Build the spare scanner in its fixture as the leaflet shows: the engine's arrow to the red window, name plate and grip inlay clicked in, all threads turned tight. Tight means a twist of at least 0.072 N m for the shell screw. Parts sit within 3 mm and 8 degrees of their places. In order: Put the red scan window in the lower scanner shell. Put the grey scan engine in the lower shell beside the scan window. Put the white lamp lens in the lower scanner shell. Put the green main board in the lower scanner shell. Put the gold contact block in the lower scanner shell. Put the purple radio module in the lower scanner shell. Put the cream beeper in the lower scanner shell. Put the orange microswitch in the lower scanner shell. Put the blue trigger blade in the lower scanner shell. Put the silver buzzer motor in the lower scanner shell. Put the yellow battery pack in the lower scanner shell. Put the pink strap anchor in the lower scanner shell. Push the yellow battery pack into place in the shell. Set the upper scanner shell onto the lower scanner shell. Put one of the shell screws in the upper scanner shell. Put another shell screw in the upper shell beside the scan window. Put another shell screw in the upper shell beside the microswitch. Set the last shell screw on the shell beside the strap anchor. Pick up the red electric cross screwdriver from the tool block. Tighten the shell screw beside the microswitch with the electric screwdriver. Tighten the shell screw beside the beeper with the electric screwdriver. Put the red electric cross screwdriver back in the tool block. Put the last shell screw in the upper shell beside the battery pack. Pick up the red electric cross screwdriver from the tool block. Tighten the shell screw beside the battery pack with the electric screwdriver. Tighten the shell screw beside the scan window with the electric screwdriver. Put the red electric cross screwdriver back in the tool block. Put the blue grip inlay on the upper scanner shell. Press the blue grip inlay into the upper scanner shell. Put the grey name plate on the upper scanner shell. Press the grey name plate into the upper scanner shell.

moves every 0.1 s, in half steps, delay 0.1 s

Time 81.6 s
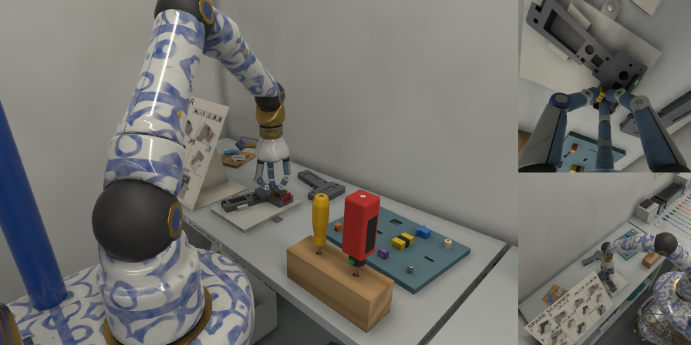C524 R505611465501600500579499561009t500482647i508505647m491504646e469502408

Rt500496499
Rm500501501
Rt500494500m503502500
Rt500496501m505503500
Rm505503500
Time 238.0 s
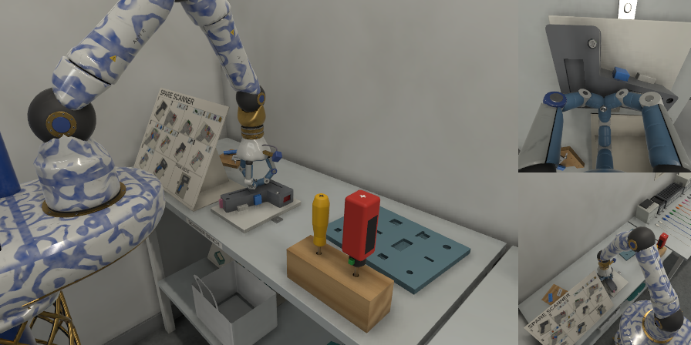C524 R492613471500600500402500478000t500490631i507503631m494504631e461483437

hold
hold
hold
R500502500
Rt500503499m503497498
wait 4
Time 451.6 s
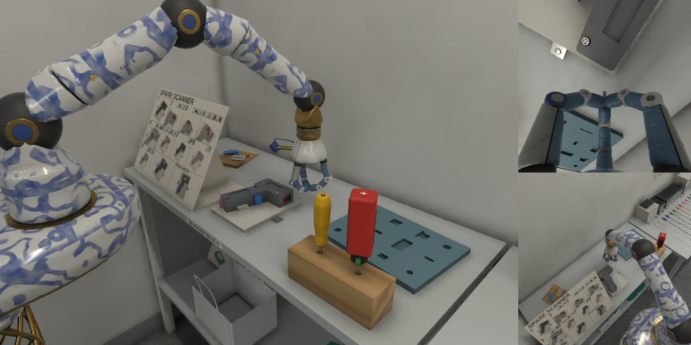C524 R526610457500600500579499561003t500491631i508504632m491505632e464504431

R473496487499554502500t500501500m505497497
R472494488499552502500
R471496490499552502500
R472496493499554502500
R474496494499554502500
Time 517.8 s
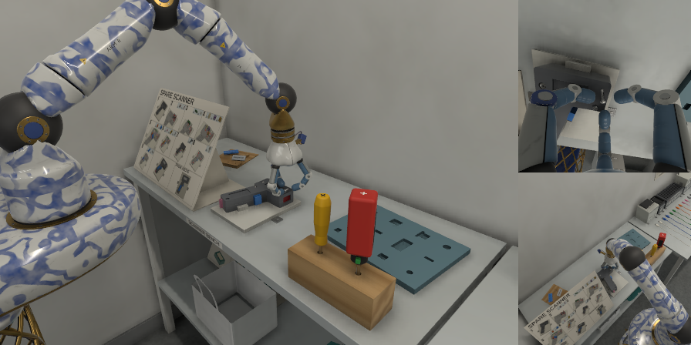C524 R512611460502600502544501410030t500477633i520512632m480511633e450497447

hold
hold
hold
Rt500506500i496497500m505497500
hold
hold
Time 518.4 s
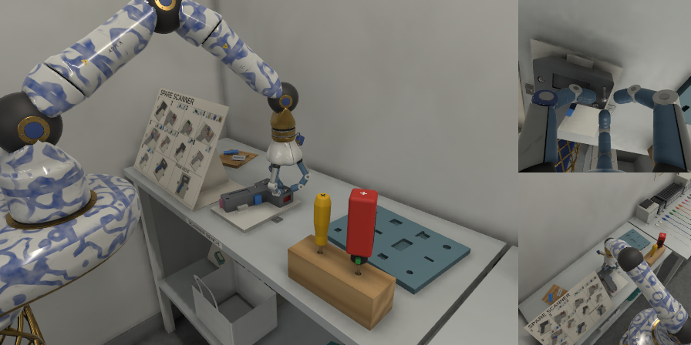C524 R512611460500600500546500411026t500480633i518511633m482510633e450497447

Rt500500499i499500499m501499499
Rt500503497i494497496m506497496
Rt500501500i498499500m502499500
Rt500502499i497498499m504498498
Rt500506497i492495495m509495495
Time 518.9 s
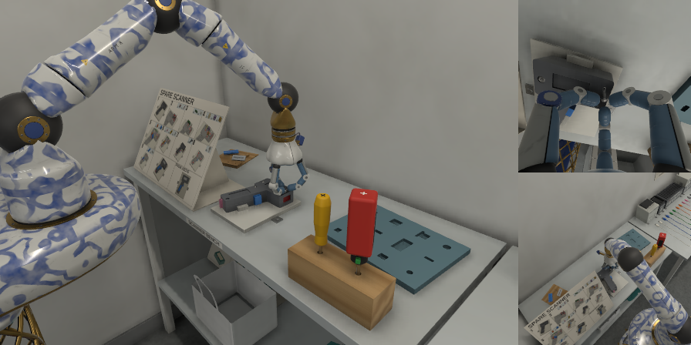C524 R512611460500600500546500411015t500484631i513508631m487507631e450497447

Rt500501500i499500500m501499500
Rt500503499i496498498m504498498
Rt500497503i505503504m494504504
Rm495503503
Ri504502503
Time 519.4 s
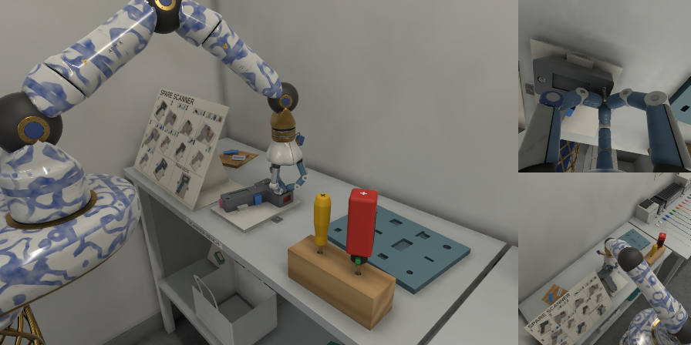C524 R512611460500600500546500411010t500486631i511506630m490506630e450497447

hold
hold
R501502503
R501506503
R499506502
R500504500
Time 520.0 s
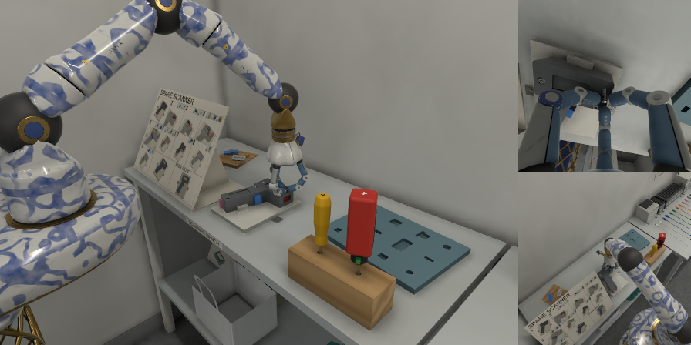C524 R512612460500600500546500411015t500484633i514508632m487508632e450498447

R500502500
hold
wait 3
Rt500505500i496498500m504498500
hold
Rt500505500i496498500m504497500
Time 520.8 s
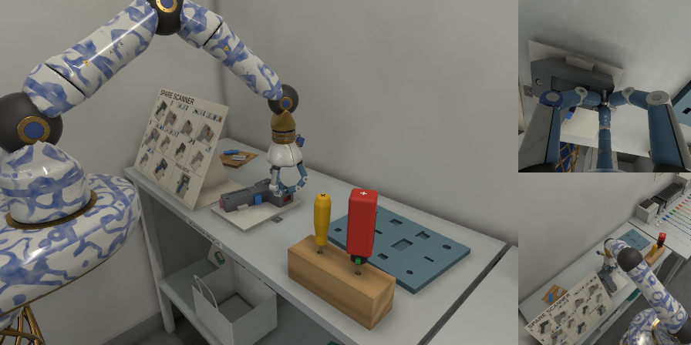C524 R512613460500600500546500411012t500487633i512507632m488507633e450498447

Rt500501499i499499499m501499499
Rt500503498i496497497m504497497
Rt500501500i499499500m501500500
Rt500502500i497498499m503498499
Rt500502499i497498499m503498499
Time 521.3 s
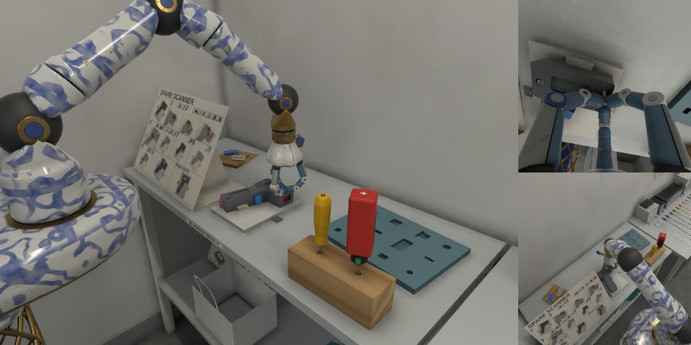C524 R512613460500600500546500411004t500490632i509505631m492505631e450498447

Rt500503499i496498498
Rm503498498
hold
Rt500502499i498499499m502499499
Rt500501499i499499499
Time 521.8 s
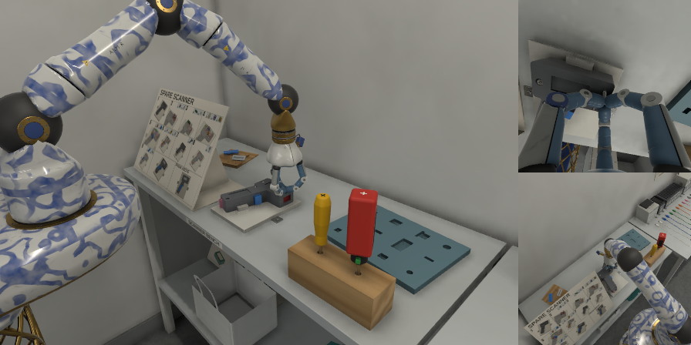C524 R512613460500600500546500411001t500491632i508504632m493504631e450498447

Rm501500500
hold
Ri500501500m500501501
R500496500t500500499
R498492499500496500500
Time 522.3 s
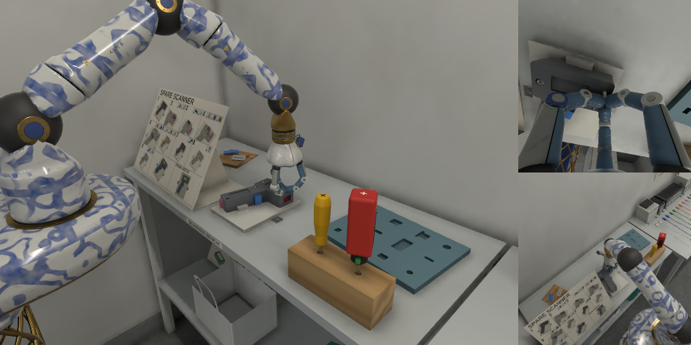C524 R512612460500600500546500411002t500491632i508505632m493505632e450498447

R496490498500490500500t500499500
R494490495500482500500t500501500i499499500m500499499
R491492491500470500500i498498499m502498498
R489494486500464500500t500502499
R489498481500462500500i498498498
